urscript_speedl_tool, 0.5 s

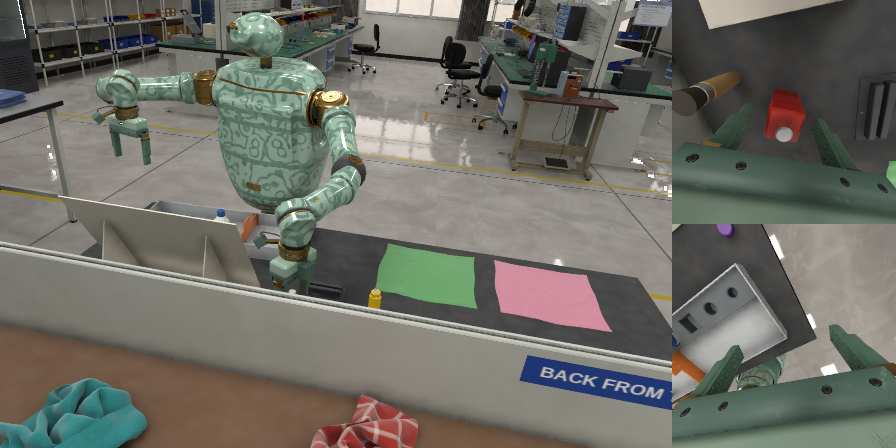R -585 512 1387, 0 100 1, -89 0 45, 110. L -57 659 906, -1 100 0, 57 0 82, 76. Base. Camera 1531, 3 45 89, 100 -7 0

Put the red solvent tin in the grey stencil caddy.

speedl(in_tool([0.000, 0.000, 0.000, 0.00, 0.00, 0.00]), a=5) # right
rq_move(0) # right
speedl(in_tool([-0.001, 0.001, 0.019, 0.00, 0.00, 0.00]), a=5) # left
rq_move(78) # left
set_base([0.000, 0.000, 0.000])
